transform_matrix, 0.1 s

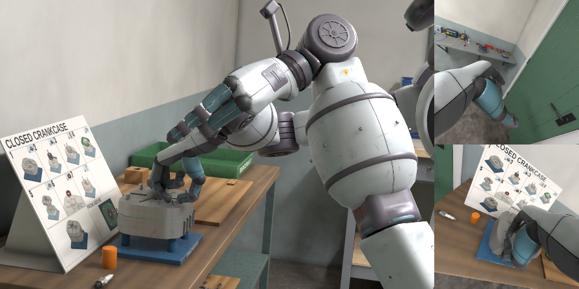R 674 129 985, 0 1 -100, 99 -17 0, 3, tips 24 41 133, 27 73 136, 9 55 84. L 532 590 1231, 79 5 -61, 9 -100 4, 68, tips 21 2 153, 21 -118 155, 9 -54 93. Base. Camera 272 1553 1380, 21 -96 -17, -97 -23 7
right matrix: 0.170 0.985 -0.004 0.674 0.985 -0.170 0.007 0.129 0.006 -0.005 -1.000 0.985; gripper: 0.003; thumb: 0.024 0.041 0.133; index: 0.027 0.073 0.136; middle: 0.009 0.055 0.084
left matrix: 0.603 0.086 0.793 0.532 0.083 -0.996 0.046 0.590 0.793 0.038 -0.608 1.231; gripper: 0.068; thumb: 0.021 0.002 0.153; index: 0.021 -0.118 0.155; middle: 0.009 -0.054 0.093
base: 0.000 0.000 0.000

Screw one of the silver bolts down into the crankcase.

right matrix: -0.237 0.972 -0.006 0.676 0.972 0.237 0.005 0.127 0.006 -0.005 -1.000 0.986; gripper: 0.010; thumb: 0.024 0.036 0.133; index: 0.026 0.079 0.136; middle: 0.009 0.055 0.091
left matrix: 0.603 0.086 0.793 0.532 0.082 -0.996 0.046 0.589 0.793 0.037 -0.608 1.232; index: 0.021 -0.118 0.154
